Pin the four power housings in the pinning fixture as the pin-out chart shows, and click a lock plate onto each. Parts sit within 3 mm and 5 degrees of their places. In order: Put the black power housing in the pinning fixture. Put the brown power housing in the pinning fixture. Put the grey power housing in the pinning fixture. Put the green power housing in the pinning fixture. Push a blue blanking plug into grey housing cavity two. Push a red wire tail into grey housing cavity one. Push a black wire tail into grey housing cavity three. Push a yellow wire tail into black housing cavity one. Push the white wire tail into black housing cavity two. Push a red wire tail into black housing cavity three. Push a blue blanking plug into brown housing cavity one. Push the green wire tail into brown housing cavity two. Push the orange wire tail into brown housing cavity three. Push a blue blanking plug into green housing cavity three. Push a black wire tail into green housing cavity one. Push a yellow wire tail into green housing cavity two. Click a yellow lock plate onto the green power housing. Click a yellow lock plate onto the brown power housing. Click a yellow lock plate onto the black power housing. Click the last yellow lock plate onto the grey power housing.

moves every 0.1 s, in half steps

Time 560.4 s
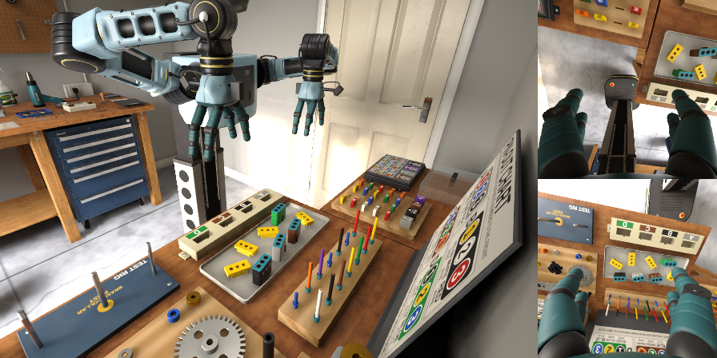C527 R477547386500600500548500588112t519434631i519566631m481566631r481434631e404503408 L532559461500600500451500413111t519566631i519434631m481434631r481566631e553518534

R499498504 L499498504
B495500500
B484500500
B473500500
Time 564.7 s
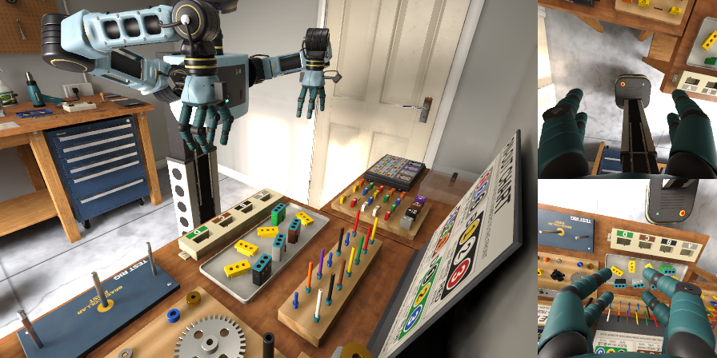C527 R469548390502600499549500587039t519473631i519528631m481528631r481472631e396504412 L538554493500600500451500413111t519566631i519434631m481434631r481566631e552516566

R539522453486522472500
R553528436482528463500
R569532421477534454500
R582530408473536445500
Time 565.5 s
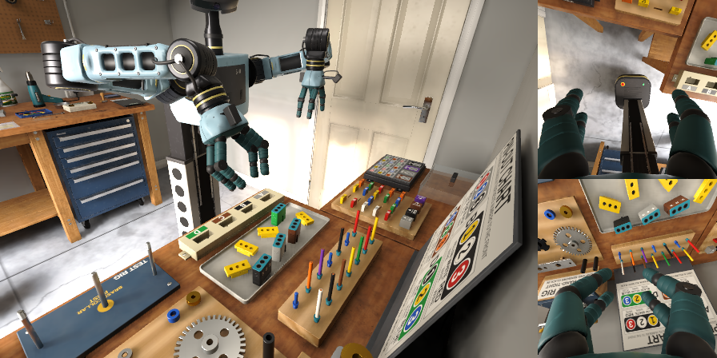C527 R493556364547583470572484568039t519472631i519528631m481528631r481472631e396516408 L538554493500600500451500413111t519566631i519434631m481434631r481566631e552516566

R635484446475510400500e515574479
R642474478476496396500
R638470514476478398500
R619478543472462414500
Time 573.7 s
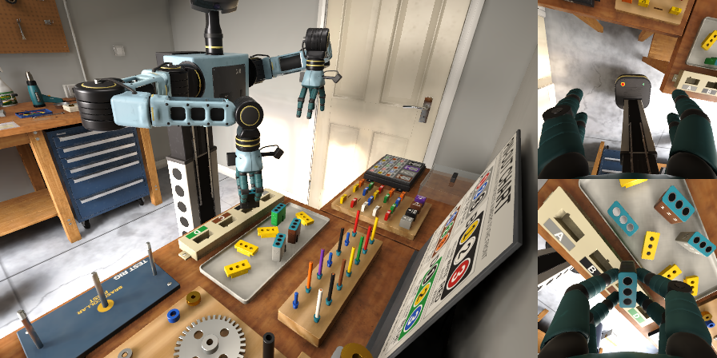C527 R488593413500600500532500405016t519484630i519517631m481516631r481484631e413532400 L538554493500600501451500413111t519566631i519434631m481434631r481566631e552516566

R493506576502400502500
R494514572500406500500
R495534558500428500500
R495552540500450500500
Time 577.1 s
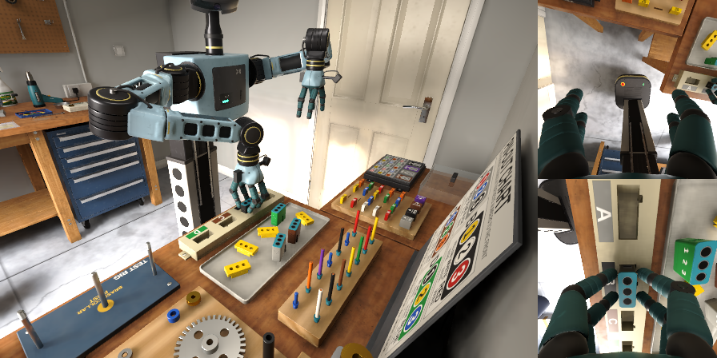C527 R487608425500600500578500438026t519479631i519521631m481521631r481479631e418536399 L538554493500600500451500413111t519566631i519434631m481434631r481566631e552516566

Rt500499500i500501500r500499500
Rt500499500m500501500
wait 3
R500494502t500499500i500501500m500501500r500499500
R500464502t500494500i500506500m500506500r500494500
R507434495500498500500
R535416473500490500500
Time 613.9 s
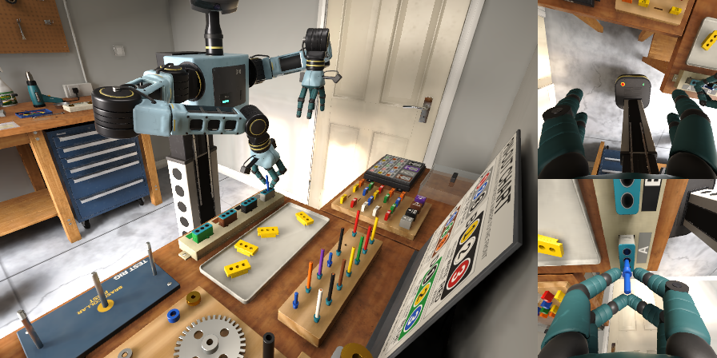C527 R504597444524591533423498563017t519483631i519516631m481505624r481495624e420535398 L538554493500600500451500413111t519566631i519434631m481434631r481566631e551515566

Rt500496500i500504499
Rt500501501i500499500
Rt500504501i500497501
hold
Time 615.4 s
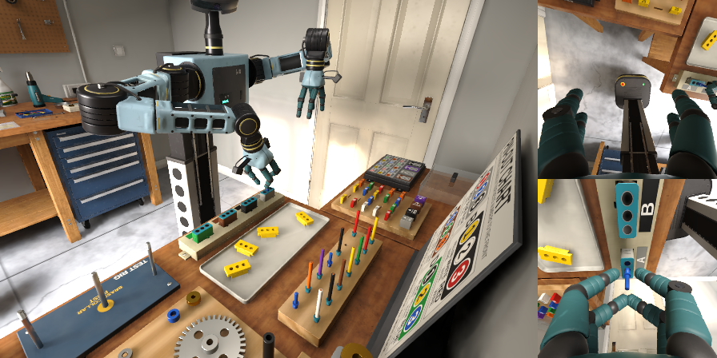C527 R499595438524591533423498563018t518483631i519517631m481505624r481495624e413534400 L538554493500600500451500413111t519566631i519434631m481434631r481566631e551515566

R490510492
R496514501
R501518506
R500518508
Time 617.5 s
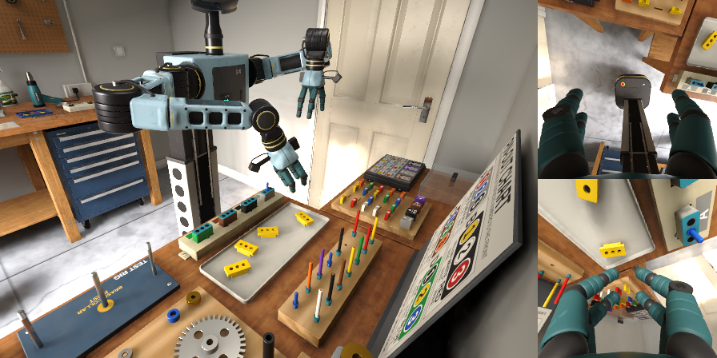C527 R523588421543589517467498595021t518482631i519518631m481519631r481481631e424533398 L538554493500600500451500413111t519566631i519434631m481434631r481566631e551515566

R646462397500602484500m500499500r500501500
R646460397496604483500
R643462401493602484500
R635470407493598486500
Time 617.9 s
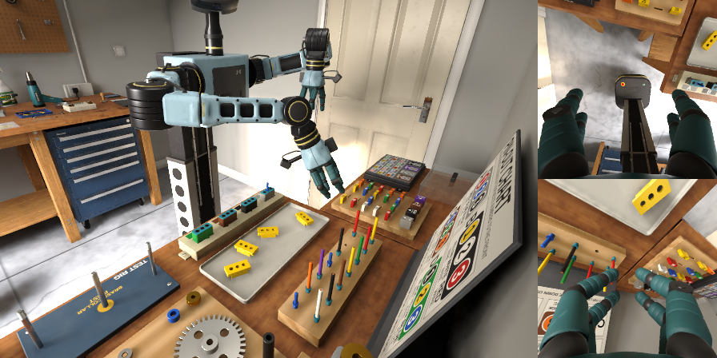C527 R546583404551585490521499598021t518482631i519518631m481519631r481481631e442531399 L538554493500600501451500413111t519566631i519434631m481434631r481566631e551515566

R606500429492576488500
R572528453494554490500
R536534475
R515524489
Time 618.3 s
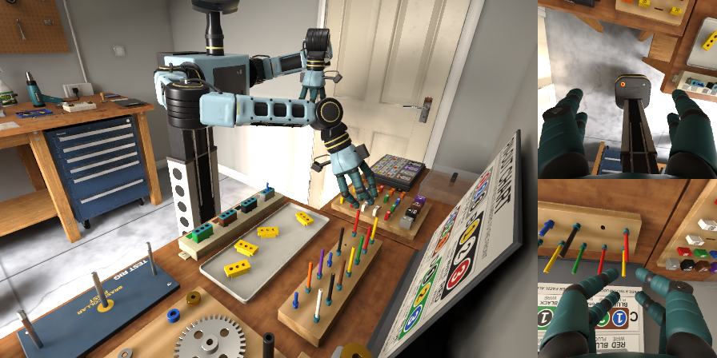C527 R560584393548583470553500585021t518482631i519518631m481519631r481482631e457532404 L539554493500600500451500413111t519566631i519434631m481434631r481566631e551515566

R503510497498506498500
hold
hold
hold
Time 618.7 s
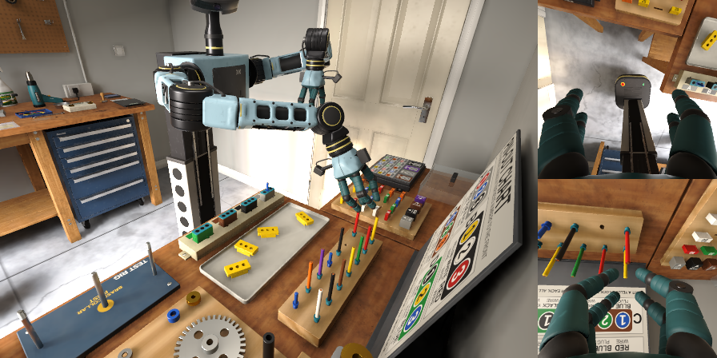C527 R560586393548582469555500583021t518482631i519518631m481519631r481482631e458533405 L538554493500600500451500413111t519566631i519434631m481434631r481566631e551515566

R499516504498500500500
R497530505
R497544505
R497546505
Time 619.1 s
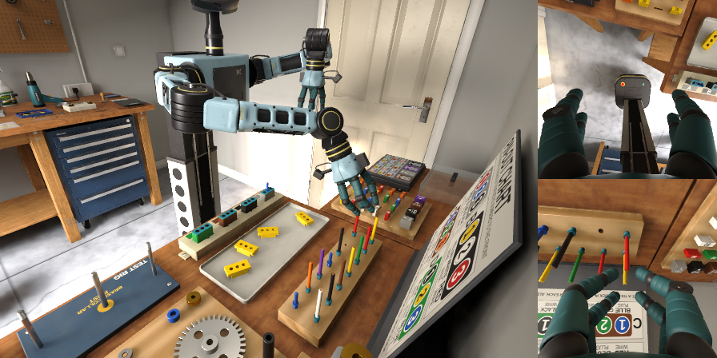C527 R560589393548582468555500583021t518482631i519518631m481519631r481482631e458535405 L538554493500600500451500413111t519566631i519434631m481434631r481566631e551515566

R497536503
Re505502503
hold
hold
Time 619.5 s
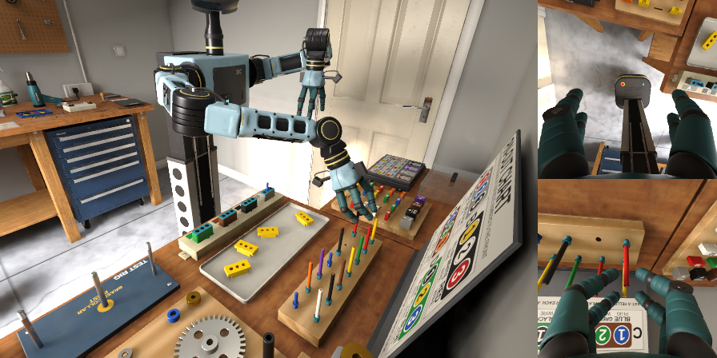C527 R560594393548582468555500583021t518482631i519518631m481519631r481482631e458536405 L538554493500600500451500413111t519566631i519434631m481434631r481566631e551515566

hold
R500498502
Rt500507500i500492500m500492500r500507500
Rt500510500i500490500m500475489r500525489
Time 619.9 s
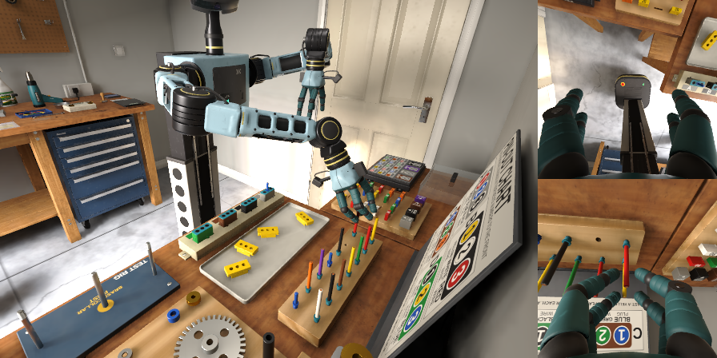C527 R560594393548582468555500583014t518485631i519515631m481515631r481485631e458535405 L538554493500600500451500413111t519566631i519434631m481434631r481566631e551515566

Rm500475489
Rm500480489r500520489
Rt500503500i500496500m500484489r500516489
Rt500504500i500494499
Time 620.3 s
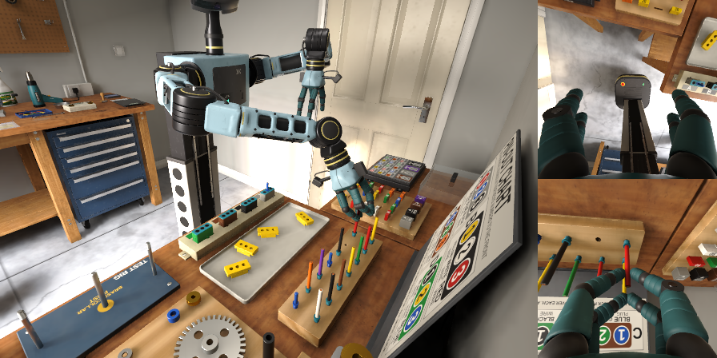C527 R560594393548582468555500583004t518490631i519511632m481505627r481495627e458535405 L538554493500600500451500413111t519566631i519434631m481434631r481566631e551515566

Rt501506499i500491498r500516488
Rt501507499i500489497m500484488r500517488
Rt501507498i500488495m500483488r500517488
Rt500507497i500486494m500483488r500517488
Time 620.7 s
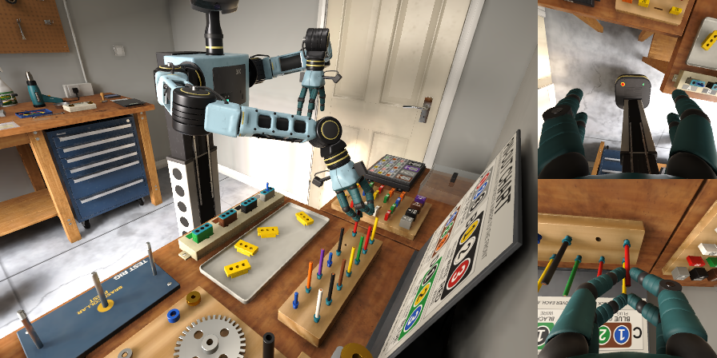C527 R560594393548582468555500583002t519491632i519510633m481505626r481495626e458535405 L538554493500600500451500413111t519566631i519434631m481434631r481566631e551515566

hold
hold
R498488502
R498476502
R498462502
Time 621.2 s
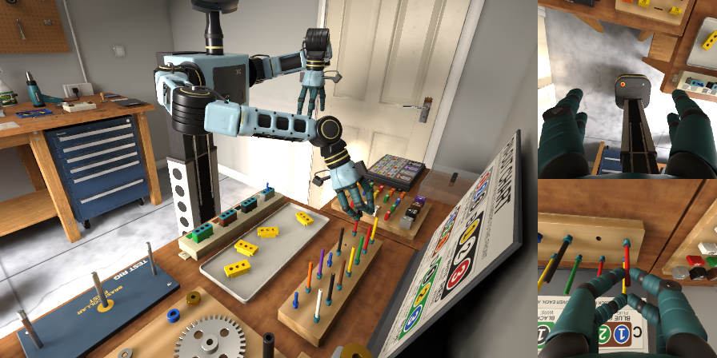C527 R560593393548582468555500583002t519491632i519509632m481505625r481495625e458535405 L538554493500600500451500413111t519566631i519434631m481434631r481566631e551515566

R498450502
R497440503
R497434505500498500500
R489440514500490500500
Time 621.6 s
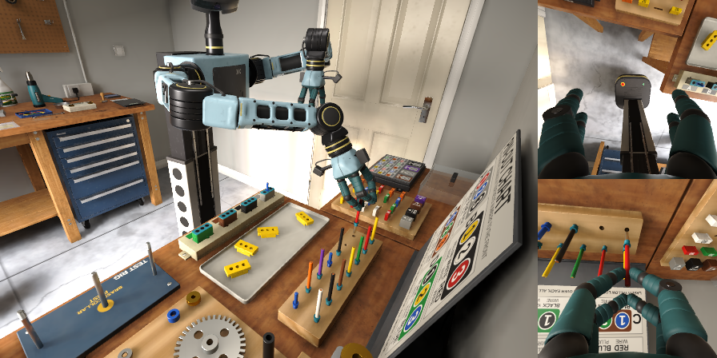C527 R560585393548582468555500583002t519491632i519509632m481505625r481495625e457532405 L538554493500600500451500413111t519566631i519434631m481434631r481566631e551515566

R476450525500478500500
R453464545500458500500
R433476563500438500500
R415484579500422500500
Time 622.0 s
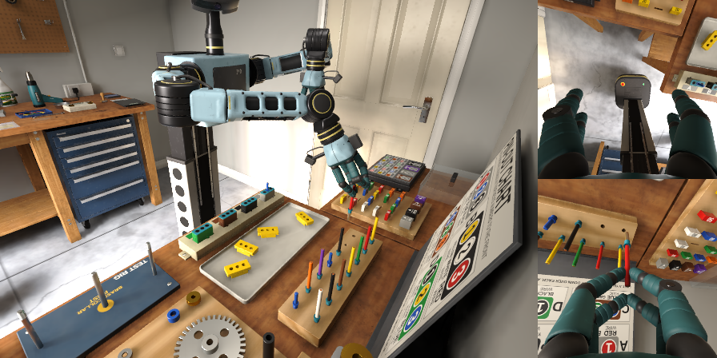C527 R555578399553582477539500592002t519491632i519509632m481505625r481495625e450530402 L538554493500600500451500413111t519566631i519434631m481434631r481566631e551515566

R404490591500412500500
R396492598500406500500
R395492602502402500500e404500489
R393492603502400500500
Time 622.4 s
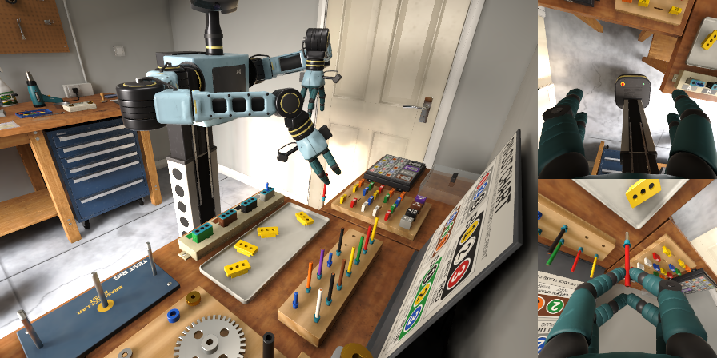C527 R540577413558582504493501600002t519491632i519509632m481505625r481495625e433531398 L538554493500600500451500413111t519566631i519434631m481434631r481566631e552515566

R393492603502400500500
R391492603502400500500
R391494603502404500500
R391496605502418500500
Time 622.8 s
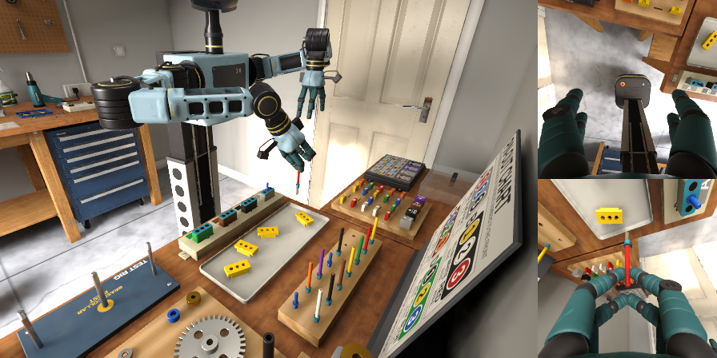C527 R523576429548582532444501583002t519491632i519509632m481505625r481495625e421531398 L538554493500600500451500413111t519566631i519434631m481434631r481566631e552515567

R393504605502436502500
R408514592502460502500
R429522572
R455520545
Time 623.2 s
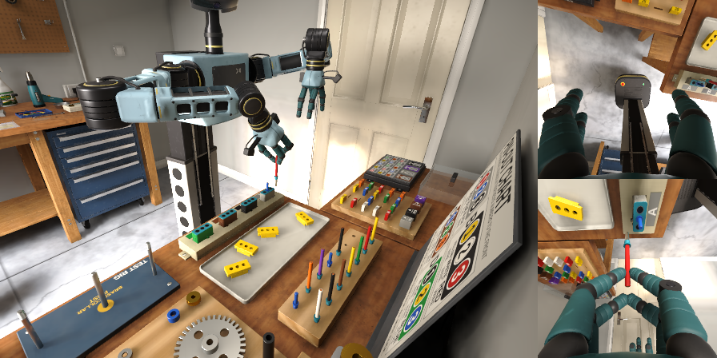C527 R508577444537582544424501564002t519491632i519509632m481505625r481495625e414531399 L538554493500600500451500413111t519566631i519434631m481434631r481566631e552515566

R476512525
hold
R497502505
hold
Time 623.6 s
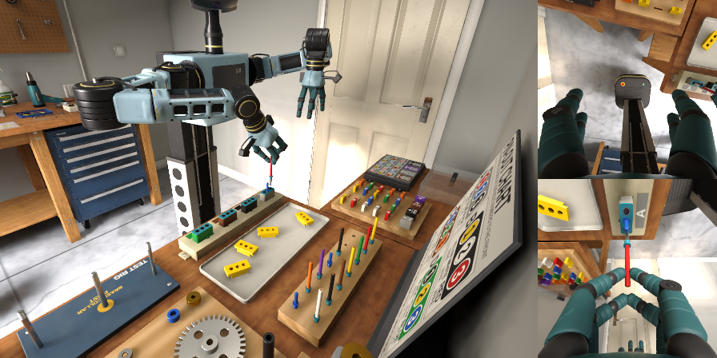C527 R505579447536582545423500563002t519491632i519509632m481505625r481495625e412532400 L538554493500600500451500413111t519566631i519434631m481434631r481566631e552515566

hold
hold
R500504502
R500508500
R500512498
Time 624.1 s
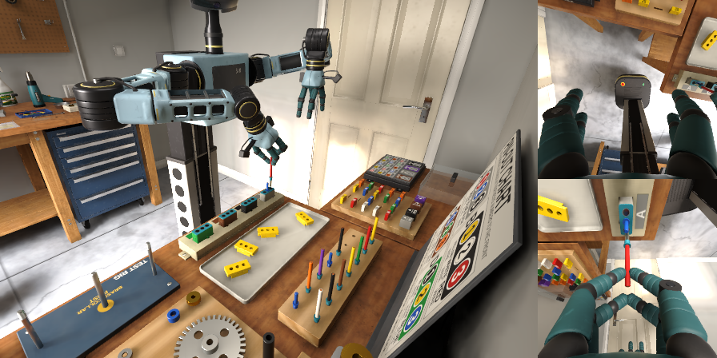C527 R505580447536582545423499563002t519491632i519509632m481505625r481495625e412532400 L538554493500600500451500413111t519566631i519434631m481434631r481566631e552515566

R500514500
R500514500
R498514502
R498514502
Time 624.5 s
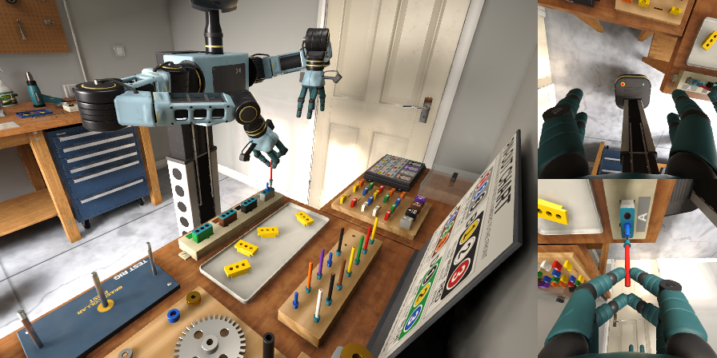C527 R506582446536582545423500563002t519491632i519509632m481505625r481495625e413532400 L538554493500600500451500413111t519566631i519434631m481434631r481566631e552515566

R497516503
R500516502
R500514502
R500514502
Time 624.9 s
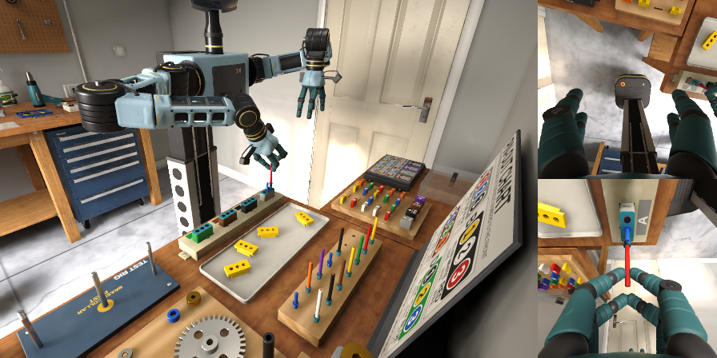C527 R506585446536582545423499563002t519491632i519509632m481505625r481495625e413533400 L538554493500600500451500413111t519566631i519434631m481434631r481566631e552515566

R498514502
R497514503
R499514504
R499514504
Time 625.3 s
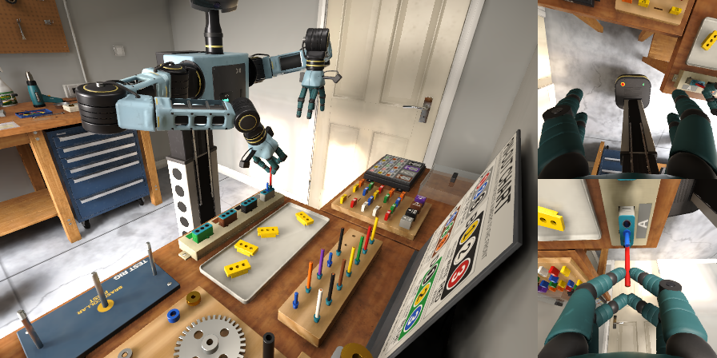C527 R505587447536582545423499563002t519491632i519509632m481505625r481495625e413533400 L538554493500600500451500413111t519566631i519434631m481434631r481566631e552515566

R500512502
hold
hold
hold
hold
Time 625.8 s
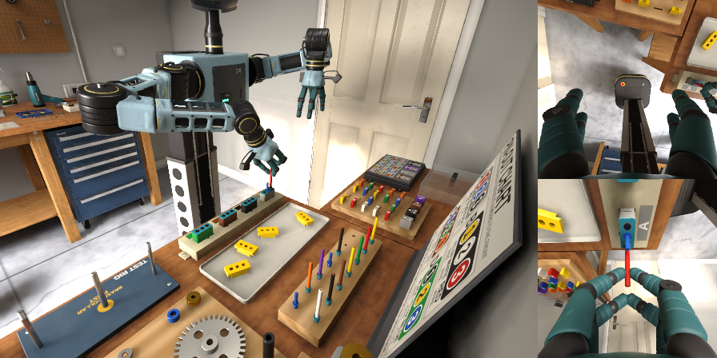C527 R506588446536582545423499563002t519491632i519509632m481505625r481495625e413534400 L538554493500600500451500413111t519566631i519434631m481434631r481566631e552515566

Rt500488500i500509500m500483487r500518487
Rt500480499i500514500
Rt500477497i500514499
Rt500492499i500508500m500482487r500518487
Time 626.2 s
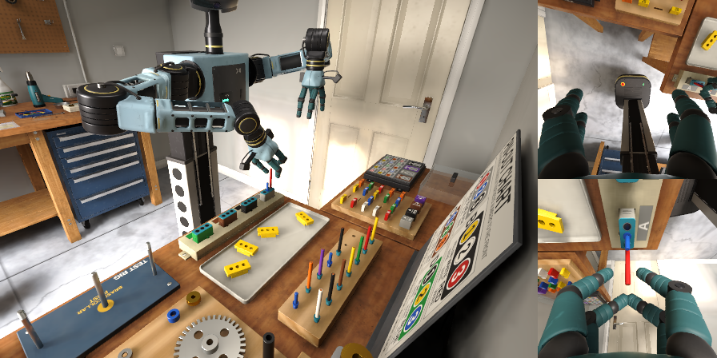C527 R505588446536582545423499563033t519471630i519521632m481505625r481495625e413534400 L538554493500600500451500413111t519566631i519434631m481434631r481566631e552515566

Rt500506500i500499499m500481486r500518487
Rt500511501i500496500
Rt500509500i500495499
Rr500518487
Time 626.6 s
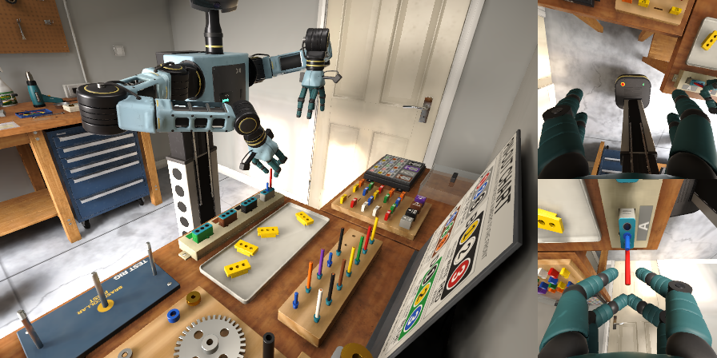C527 R505588446536582545423499563020t519481631i519518631m481505624r481495624e413534400 L538554493500600500451500413111t519566631i519434631m481434631r481566631e552515566

hold
Rt500501500
hold
Rm500482487r500518487
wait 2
R486496489
R475496476
R470496471
